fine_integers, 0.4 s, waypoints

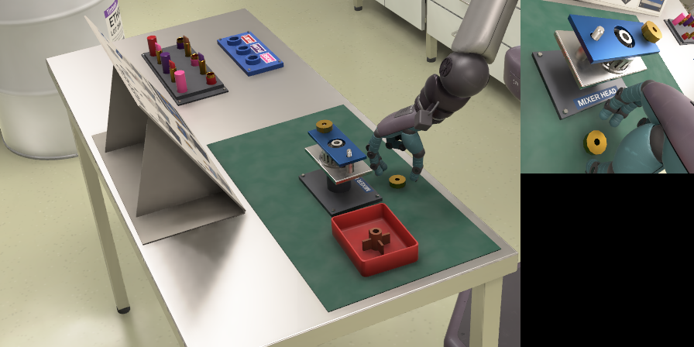R 459 45 36, -1 0 -100, 58 -81 0, 48, tips 15 15 124, 24 78 125, 6 78 125, -10 40 66, -21 39 59. Base. Camera 1104 1179 903, -27 -79 -55, -92 38 -10
45938,4537,3610,-29905,-9603,93,4788,1514,1536,12449,2398,7841,12549,619,7807,12520,-1021,4047,6602,-2126,3938,5926,0,0,0

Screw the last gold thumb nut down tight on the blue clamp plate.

45800,4309,2456,-29883,-9701,-36,3900,1514,2036,12449,2398,7341,12549,619,7307,12520,-1030,4016,6554,-2153,3935,5854,11,12,0
